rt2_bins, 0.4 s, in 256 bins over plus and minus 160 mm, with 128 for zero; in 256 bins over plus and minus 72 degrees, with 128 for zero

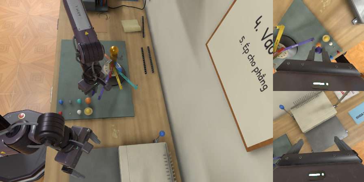R 597 -125 281, 48 -5 -88, -10 -99 0, 110. L 500 179 158, 0 0 -100, -47 -88 0, 22. Base. Camera 672 -252 984, 3 52 -85, 96 22 16

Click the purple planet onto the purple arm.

0 128 128 128 128 128 128 0 145 141 130 128 128 128 254 128 128 128
